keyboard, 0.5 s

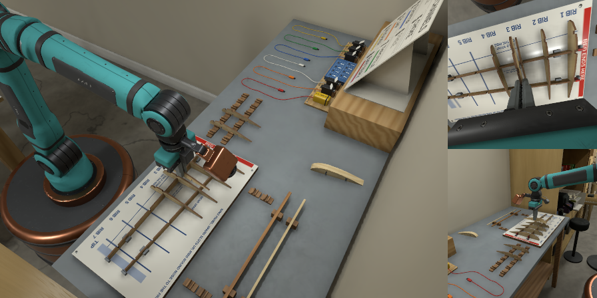R -146 727 518, 0 100 0, 55 -1 83, 3. Camera 823, -3 77 63, 100 4 0

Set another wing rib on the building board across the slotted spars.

> a48 f25 s75 x3
